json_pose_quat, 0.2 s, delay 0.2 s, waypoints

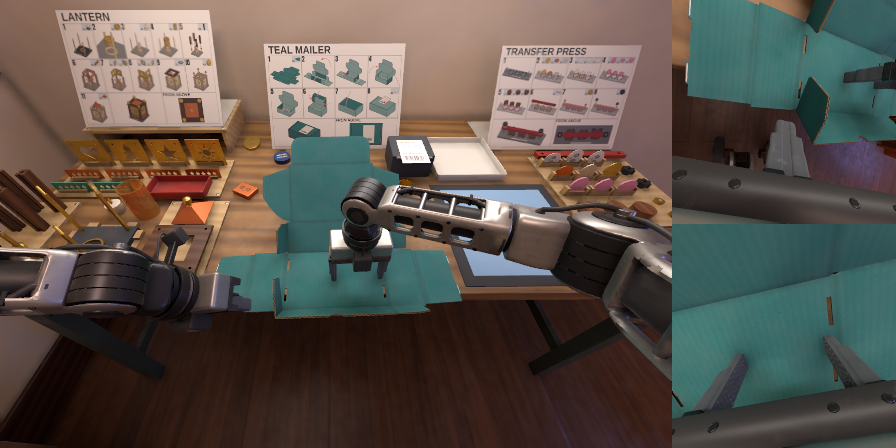R 432 -24 835, 1 0 -100, 11 -99 0, 87. L 321 175 896, 33 -36 -87, -2 -93 38, 0. Base. Head 3 48. Camera 117 4 1337, 67 4 -74, 5 -100 0
{"right": {"position": [0.432, -0.024, 0.835], "rotation": [0.000, -0.999, -0.053, -0.004], "gripper": 0.087}, "left": {"position": [0.321, 0.175, 0.896], "rotation": [0.191, 0.968, 0.020, 0.165], "gripper": 0.000}, "base": [0.000, 0.000, 0.000], "head": [0.052, 0.837]}

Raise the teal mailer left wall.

{"right": {"position": [0.428, -0.025, 0.822], "rotation": [0.000, -0.998, -0.062, 0.000], "gripper": 0.088}, "left": {"position": [0.308, 0.234, 0.836], "rotation": [0.055, 0.957, 0.028, 0.284]}, "head": [0.054, 0.837]}
